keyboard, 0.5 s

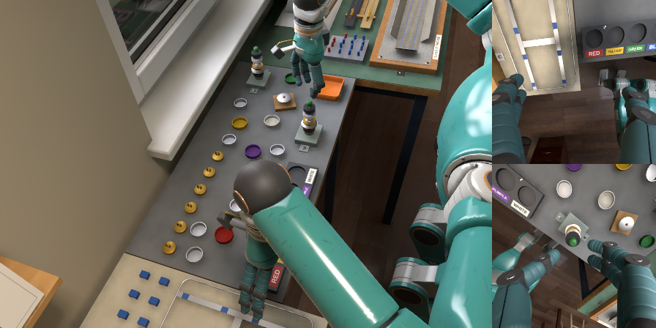R 77 658 773, 0 100 1, -35 -1 94, 37, tips 0 -28 146, 12 26 147, -12 26 147. L -24 659 311, 0 100 0, 50 0 86, 126, tips 0 75 145, 12 -74 147, -12 -74 147. Base. Camera 834, -8 77 64, 99 11 0

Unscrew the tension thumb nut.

R> d3 f21 s3
